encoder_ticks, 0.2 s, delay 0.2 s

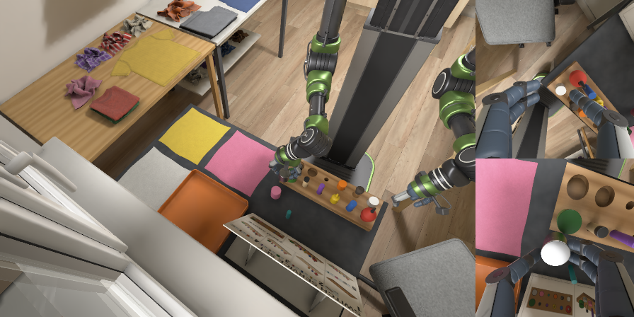R joints -16 0 94 -41 -93 -91, 466 -188 119, 1 -1 -100, -25 97 -1, 36, tips 0 -26 145, 12 27 146, -12 26 147. L joints 8 -10 115 35 -86 120, 433 209 187, 0 0 -100, 57 -82 0, 45, tips 0 31 145, 12 -31 146, -12 -31 146. Torso joints 730. Base. Camera 933 -79 1000, -43 -29 -85, -46 88 -7
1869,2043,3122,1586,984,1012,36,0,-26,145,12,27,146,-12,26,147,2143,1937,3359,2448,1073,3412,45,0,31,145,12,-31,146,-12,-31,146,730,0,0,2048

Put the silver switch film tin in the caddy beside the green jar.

1796,1942,3223,1587,940,1059,21,0,-14,142,12,17,144,-12,16,144,2143,1938,3358,2448,1073,3412,45,0,32,145,12,-30,146,-12,-30,146,730,0,0,2048
